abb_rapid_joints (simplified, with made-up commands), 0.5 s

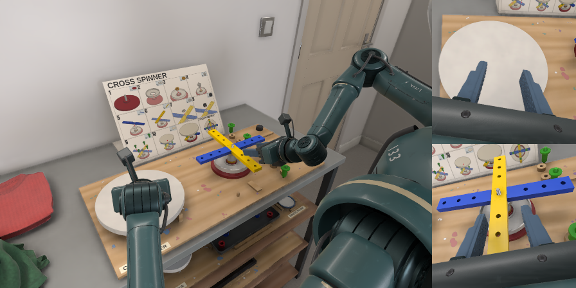R joints 108 6 -118 117 -145 86 123, 485 18 128, 89 3 -46, 4 -100 0, 47. L joints -12 72 18 119 -107 50 5, 487 380 141, 77 -25 -59, -31 -95 0, 47. Torso joints 336. Base. Camera 2 531 588, 67 -51 -54, -59 -81 3
T_ROB_R: MoveAbsJ [107.9,5.9,-118.3,117.0,-144.7,86.0,123.1], v10, fine, tool0;
T_ROB_R: g_MoveTo 47.5;
T_ROB_L: MoveAbsJ [-11.9,71.8,18.4,118.7,-107.3,49.8,5.3], v10, fine, tool0;
T_ROB_L: g_MoveTo 46.8;
Set_torso [335.9];
Set_base [0.0,0.0,0.0];

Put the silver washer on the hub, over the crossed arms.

T_ROB_R: MoveAbsJ [114.7,25.5,-122.3,123.3,-138.7,64.0,106.5], v200, fine, tool0;
Set_base [0.1,0.2,0.0];
